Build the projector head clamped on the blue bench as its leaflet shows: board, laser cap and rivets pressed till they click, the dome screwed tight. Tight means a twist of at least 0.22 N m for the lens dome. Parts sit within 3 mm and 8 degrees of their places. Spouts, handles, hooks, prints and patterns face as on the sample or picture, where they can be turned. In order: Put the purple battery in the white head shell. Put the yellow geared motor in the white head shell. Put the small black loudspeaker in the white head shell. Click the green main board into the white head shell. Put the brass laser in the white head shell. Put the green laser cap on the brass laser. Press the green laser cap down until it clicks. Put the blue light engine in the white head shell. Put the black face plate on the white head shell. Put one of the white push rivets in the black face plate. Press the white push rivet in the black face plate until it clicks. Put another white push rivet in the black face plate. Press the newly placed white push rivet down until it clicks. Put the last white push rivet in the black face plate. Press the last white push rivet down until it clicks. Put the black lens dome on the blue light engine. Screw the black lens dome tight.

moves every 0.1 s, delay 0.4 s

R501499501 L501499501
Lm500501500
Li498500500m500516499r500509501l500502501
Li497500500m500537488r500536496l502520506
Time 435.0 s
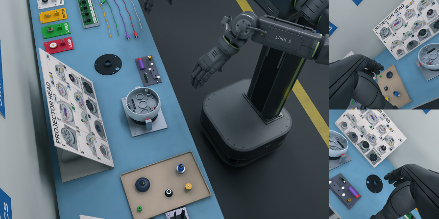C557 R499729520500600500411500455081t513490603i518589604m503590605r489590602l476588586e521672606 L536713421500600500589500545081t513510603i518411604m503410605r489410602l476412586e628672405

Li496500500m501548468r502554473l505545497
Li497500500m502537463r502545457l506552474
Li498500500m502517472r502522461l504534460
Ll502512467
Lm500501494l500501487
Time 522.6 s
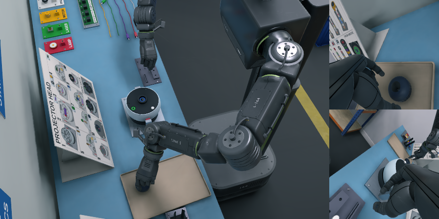C557 R488775486481598494534501406010t512524605i512555606m506537562r492534555l482533550e505698573 L486786367500600500540500592041t512497605i513424605m505463562r492467556l482467550e553705354

hold
hold
hold
hold
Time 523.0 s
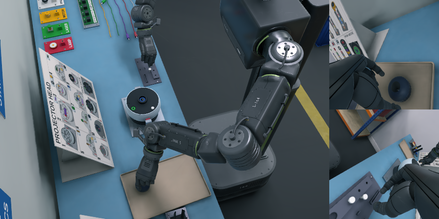C557 R487784497480597490544499410010t512524605i512555606m506537562r492534555l482533550e510702578 L486786367500600500540500592041t512497605i513424605m505463562r492467556l482467550e553705354

R501499500500499500500
R503504499
R506512496
R507519495
R506522496
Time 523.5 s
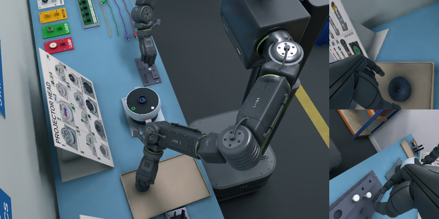C557 R487785497480597490544500410010t512524605i512555606m506537562r492534555l482533550e510703578 L486786367500600500540500592041t512497605i513424605m505463562r492467556l482467550e553705354

R503518498t501506500i501494500
R502511500
Rt500506500i501494500e496499496
Rt500505500i501494500
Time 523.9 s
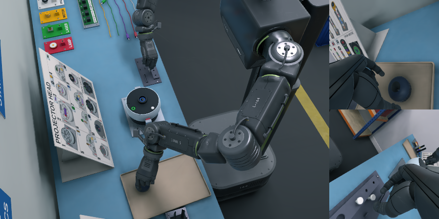C557 R488789496480598490545500411010t512524605i512555606m506537562r492534555l482533550e509704577 L486786367500600500540500592041t512497605i513424605m505463562r492467556l482467550e553705354

Rt500503499i500496499
Rt501505498i501494498m500500498r500500499l500500499
R501494499m500500497r500500498l500500498
R500484496i501496498
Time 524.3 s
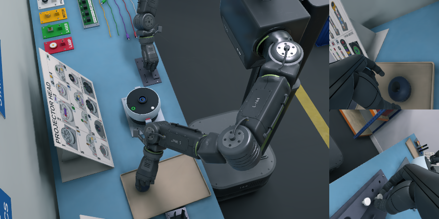C557 R489793496480597490545500411003t513528605i513550606m506537562r492534555l482533550e508706575 L486786367500600500540500592041t512497605i513424605m505463562r492467556l482467550e553705354

R500472485500503501500m500500497r500500498l500500498
R500463469501508500500e490488491
R500458453501513500500
R499456443500516500500r499501498l500501499
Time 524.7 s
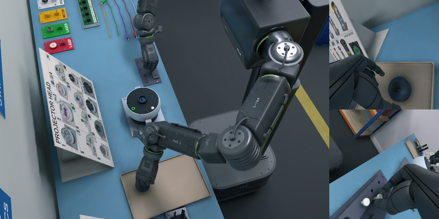C557 R489792495480597490545500411002t513529605i514549606m506537560r492534554l482533548e507705575 L486786367500600500540500592041t512497605i513424605m505463562r492467556l482467550e553705354

R499458439499517500500
R499463438499517500500
R500473442499515500500
R500484451499512500500
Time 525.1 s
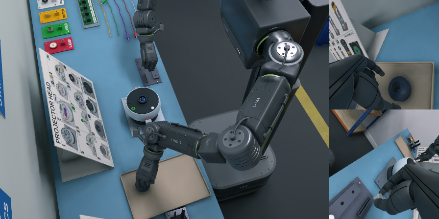C557 R488779484479598493535501407002t513529604i514549605m506537558r492534552l482533547e504701572 L486786367500600500540500592041t512497605i513424605m505463562r492467556l482467550e553705354

R500496465499508500500
R501507480
R501510491
hold
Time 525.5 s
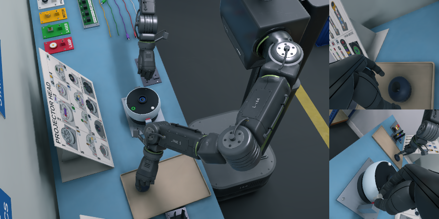C557 R487768463478597497517501401002t513529604i514549605m506537558r491535551l482534546e494698558 L486786367500600500540500592041t512497605i513424605m505463562r492467556l482467550e553705354

hold
hold
hold
R500502502498501498500
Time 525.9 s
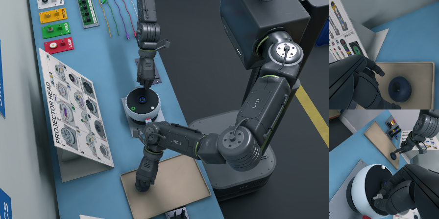C557 R487769455478598498512500401002t513529604i514549605m506537558r491535551l482534546e491701550 L486786367500600500540500592041t512497605i513424605m505463562r492467556l482467550e553705354

R499503503497501497500
R499505503497501497500
R500505502
R500505501
R500504500
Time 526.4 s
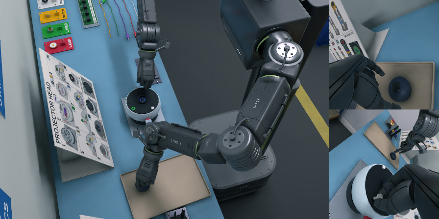C557 R486770455479598496512499401002t513529604i514549605m506537558r491535551l482534546e491702550 L486786367500600500540500592041t512497605i513424605m505463562r492467556l482467550e553705354

R501503500
R501503500
hold
hold
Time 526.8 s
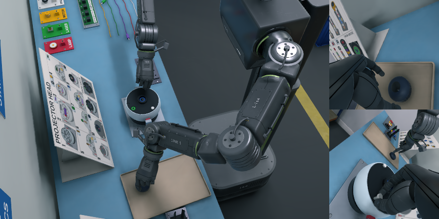C557 R486772456481598495511497401002t513529604i514549605m506537558r491535551l482534546e491703551 L486786367500600500540500592041t512497605i513424605m505463562r492467556l482467550e553705354

hold
Rt500503499i500496499
Rt500501500i500499500
Rt500499500i500501500
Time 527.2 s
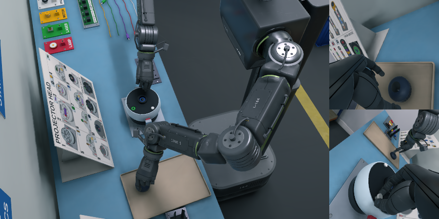C557 R486773456481598495511497401002t513529604i514549605m506537558r491535551l482534546e491704551 L486786367500600500540500592041t512497605i513424605m505463562r492467556l482467550e553705354

R501498501t500499500i500501500
R501496501502500499500t500498500i500502500
R500493502505500497500t500497500i500503500
R500492504507500496500t500497500i500503500
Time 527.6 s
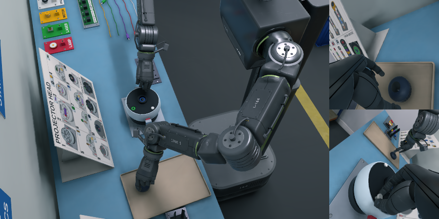C557 R486773456481598495511497401002t513529605i513550606m506537558r491535551l482534546e491704551 L486786367500600500540500592041t512497605i513424605m505463562r492467556l482467550e553705354

R499493506508500496500m500500502r500500502l500500501e496483493
R499497507507500496500m500499503l501499502e497487494
R499501506506500496500i499501500r500500502e497490493
R500504504504500497500m500500502r500500502l501499502e498498494
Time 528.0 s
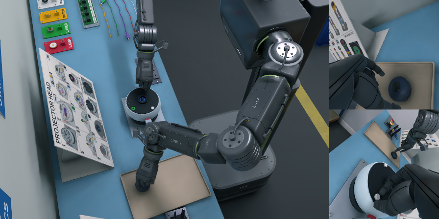C557 R486771456483599498511500401006t513526605i513552605m506537558r491535551l482534546e491703550 L486786367500600500540500592041t512497605i513424605m505463562r492467556l482467550e553705354

R501506502m499500502
R501506502501500500500r500500502l500500502
R501507502
R501510502i500501500
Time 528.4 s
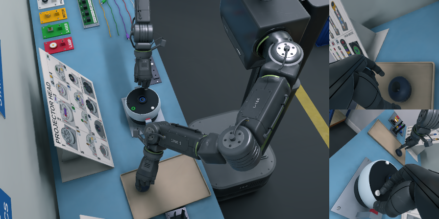C557 R485771458488599506511507401008t513525605i513554606m506536561r491534553l482533548e490698548 L486786367500600500540500592041t512497605i513424605m505463562r492467556l482467550e553705354

R501512502r500499501
R501514503
R501515504i500503501
R501514504i500504502
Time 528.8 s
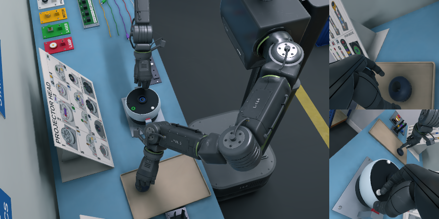C557 R485772458488599507511508401008t513525605i513553605m505536562r491534555l482533550e489698547 L486786367500600500540500592041t512497605i513424605m505463562r492467556l482467550e553705354

R501514505i499506503
hold
Ri499508503
Ri499509503
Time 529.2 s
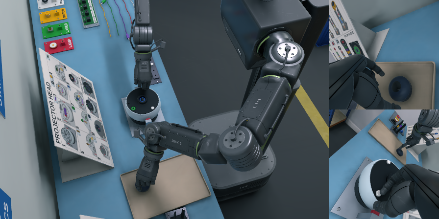C557 R485772457488599506511507401007t513525605i513551603m505536562r491533556l482533550e489699547 L486786367500600500540500592041t512497605i513424605m505463562r492467556l482467550e553705354

R501512506i499510503
R501503507i499511503
R501494510502499500500i499511503
R502492524501494501500i499510503
R504493540499488502500
R506501559497481504500i500497499
R507511571495477504500i501493498
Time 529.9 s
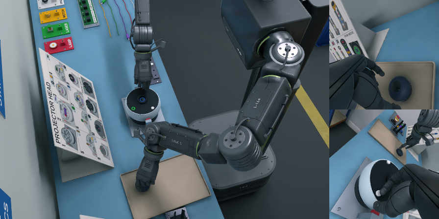C557 R485772458488599506511507401007t513525605i513552605m505536562r491533556l482533550e489699547 L486786367500600500540500592041t512497605i513424605m505463562r492467556l482467550e553705354

R507520576494474504500
R506525573494474503500i500497499e541512549
R505525561495478503500
R503523547496483502500
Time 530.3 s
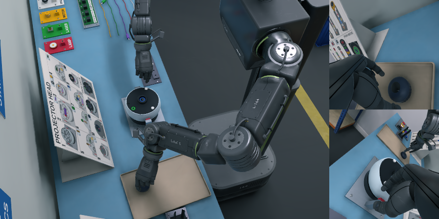C557 R486770470485599503523507403012t513525605i512561607m505536562r491533556l482533550e495697559 L486786367500600500540500592041t512497605i513424605m505463562r492467556l482467550e553705354

R503520532497489501500
R502516520499494500500
R501510510
hold
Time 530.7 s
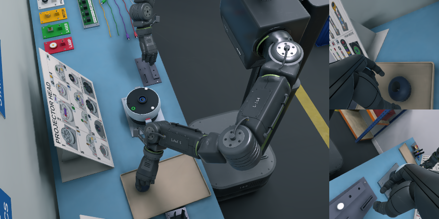C557 R488778495482598491551502414009t513524605i513555606m505536562r491533556l482533550e510701578 L486786367500600500540500592041t512497605i513424605m505463562r492467556l482467550e553705354

hold
hold
hold
hold
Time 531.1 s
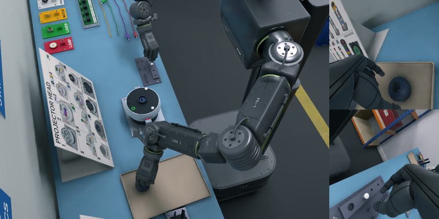C557 R489784504482597486559500420009t513524605i513555606m505536562r491533556l482533550e514704581 L486786367500600500540500592041t512497605i513424605m505463562r492467556l482467550e553705354

hold
R501499500
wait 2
R505508498
R508517496
R507523496
R505522498t500503500i500497500
R502515499t500505500i500494500
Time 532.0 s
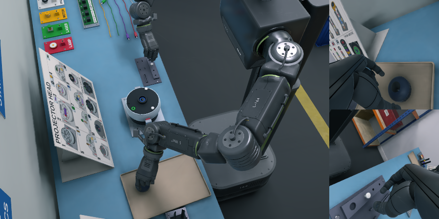C557 R489784504482597487559500419009t513524605i513555606m505536562r491533556l482533550e514704581 L486786367500600500540500592041t512497605i513424605m505463562r492467556l482467550e553705354

hold
R501501500t500505500i501494500
Rt500503500i501494500
Rt500504499i501495499r500500499
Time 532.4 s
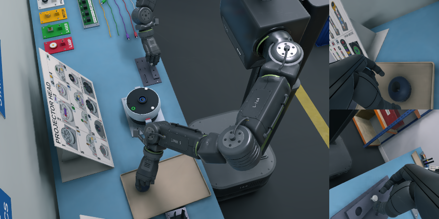C557 R491791503482598487559500420008t513525605i513555606m505536562r491533556l482533550e512707579 L486786367500600500540500592041t512497605i513424605m505463562r492467556l482467550e553705354

R501498500i501495498m500500498r500500498l500500498
R501489499t501508498i501492498m501500497r500500497
R499477495i501493498e500490502
R495465481m500500497r500500498l501500498e492487495
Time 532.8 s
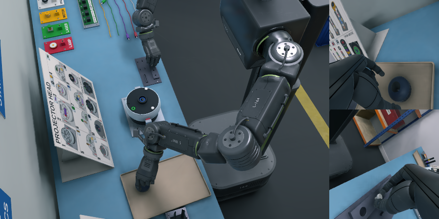C557 R491793503482598487559500419002t513529605i513550606m505536562r491533556l482533550e512708579 L486786367500600500540500592041t512497605i513424605m505463562r492467556l482467550e553705354

R491459465500499500500e481486484
R486460450e471488472
R483464441r500501499l500501499e465488462
R481469435500499500500e463492453
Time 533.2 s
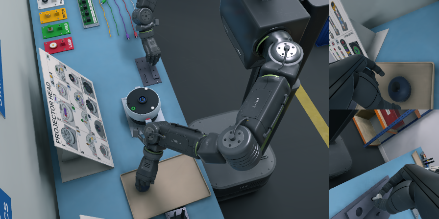C557 R490790502482597487559500419001t513529605i513549606m505536560r491533553l482533548e512706579 L486786367500600500540500592041t512497605i513424605m505463562r492467556l482467550e553705354

R481473433e464493446
R481476432499499501500e467493441
R481480431499499501500e472494440
R481485432e477499438
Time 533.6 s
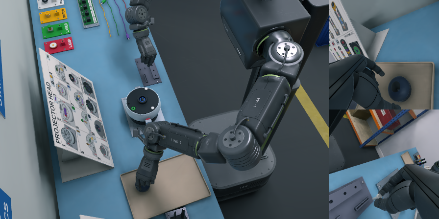C557 R486776487482598487560500420001t513529605i514548606m505536558r492533552l482533547e503701571 L486786367500600500540500592041t512497605i513424605m505463562r492467556l482467550e553705354

R482491434499499500500e482503436
R485498445e489509446
R489505457e494511456
R493510474499500501500
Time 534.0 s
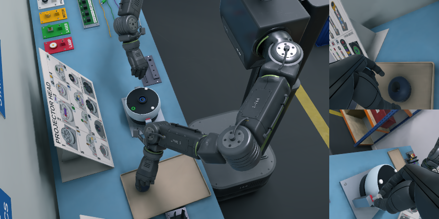C557 R478767463482598487561501421001t513529605i514548606m505536558r492534552l482534546e491699551 L486786367500600500540500592041t512497605i513424605m505463562r492467556l482467550e553705354

R496513487
R499509496
hold
hold
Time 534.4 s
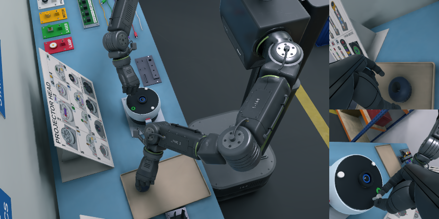C557 R472766442483598487562500422001t513529605i514548606m505536558r492534552l482534546e486700531 L486786367500600500540500592041t512497605i513424605m505463562r492467556l482467550e553705354

hold
hold
hold
hold
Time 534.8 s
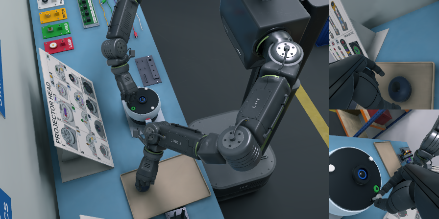C557 R471769438483598486562500422001t513529605i514548606m505536558r492534552l482534546e486703527 L486786367500600500540500592041t512497605i513424605m505463562r492467556l482467550e553705354

R500499502
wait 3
R499501501497500495500
R498503501495500491500
R498505501495500492500
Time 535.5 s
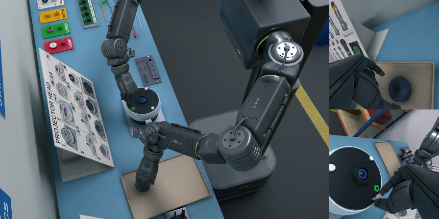C557 R470769439482597486562500422001t513529605i514548606m505536558r492534552l482534546e486703527 L486786367500600500540500592041t512497605i513424605m505463562r492467556l482467550e553705354

R499505501
R500504500499500499500
R502504499
R502503500
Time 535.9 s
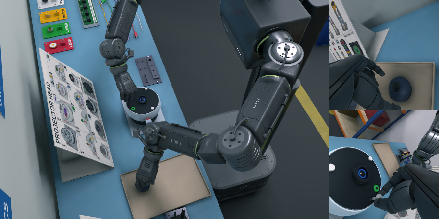C557 R470770438487598483562495422001t513529605i514548606m505536558r492534552l482534546e486706528 L486786367500600500540500592041t512497605i513424605m505463562r492467556l482467550e553705354

R501503501
hold
hold
Rt502507498m500500499
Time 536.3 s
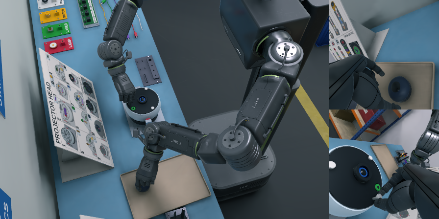C557 R470772438491598481562491422001t513529605i514548606m505536558r492534552l482534546e486709528 L486786367500600500540500592041t512497605i513424605m505463562r492467556l482467550e553705354

hold
hold
Rt500504499i500497499 L500499502
Rt499500500i500500501m500500501
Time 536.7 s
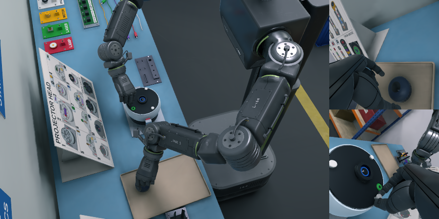C557 R470773438491598481562491422001t513529605i514548606m505536558r492534552l482534546e486709527 L486786367500600500540500592041t512497605i513424605m505463562r492467556l482467550e553705354

Rt499499500i500501500 L499499502
R501498501501500500500t499498500i500501500
R501495501503499501500t500497500i500502499
R500493501507500502500t500497500i500503500 L501499501
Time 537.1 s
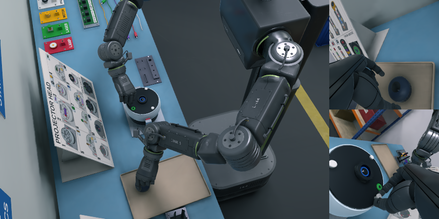C557 R470773438491598481562491422001t514529605i513549606m505536557r492534552l482534546e486709527 L486786367500600500540500592041t512497605i513424605m505463562r492467556l482467550e553705354

R498492503509500502500t500495499i499506499m500500501r500500502l500500501
R497494504511500503500t499498499i499504499m500500502
R496498506511500503500m500500503r500499502l500500501
R497501505510500503500m500500502r500500502l500500501e499488487
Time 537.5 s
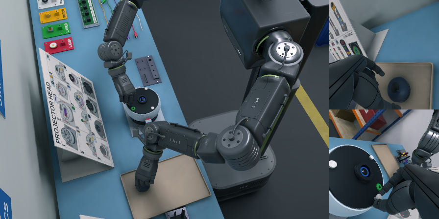C557 R470772438491598482562492422004t513527605i513550606m505537558r492534552l482534546e486709527 L485786367500600500540500592041t512497605i513424605m505463562r492467556l482467550e552705355

R498504504m500500502l500500501
R500505502l500500501
R501506502r500500501l500500501 L501499501
R501507502
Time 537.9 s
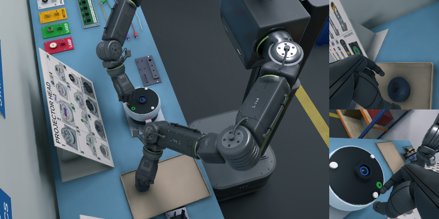C557 R468770440488599495562503422009t512524604i513555605m505537560r492534553l482534547e485704523 L486786367500600500540500592041t512497605i513424605m505463562r492467556l482467550e552705355

R500509502
R500511502501500500500i500500501l501499501
R500513503
R500514503
